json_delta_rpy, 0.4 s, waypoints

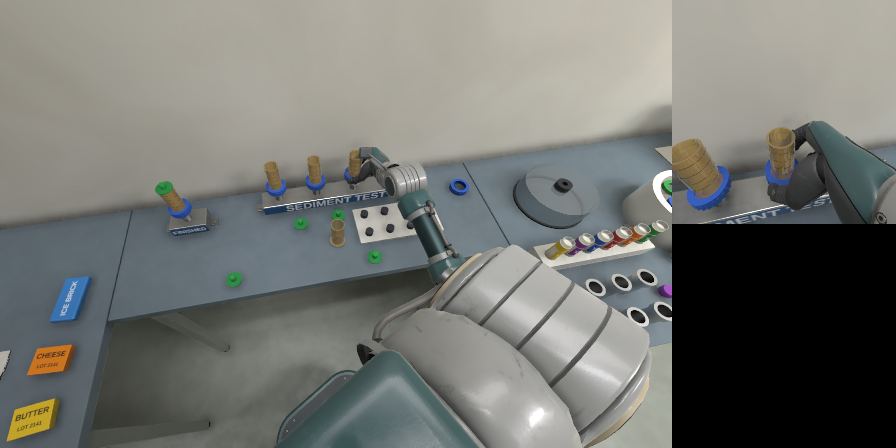R 513 -433 103, 56 30 -77, 57 -81 10, 42, tips 14 15 124, 23 68 125, 6 76 125, -10 43 56, -22 42 51. Base. Head -38 58. Camera 106 -48 709, 42 -33 -85, -62 -78 0

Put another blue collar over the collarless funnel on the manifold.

{"arm": {"position": {"x": -2.3, "y": -2.0, "z": -2.0}, "rotation": {"roll": -0.2, "pitch": 0.7, "yaw": -35.0}, "grip": 0.28, "thumb": {"thumb_x": -1.0, "thumb_y": 17.0, "thumb_z": -3.0}, "index": {"index_x": 0.3, "index_y": -2.4, "index_z": -0.9}, "middle": {"middle_x": -0.2, "middle_y": -14.3, "middle_z": -4.6}, "ring": {"ring_x": -0.2, "ring_y": -0.2, "ring_z": -0.1}, "little": {"little_x": 0.4, "little_y": 0.0, "little_z": 0.0}}, "base": {"forward": 0.0, "left": -0.1, "turn_left": 0.0}}
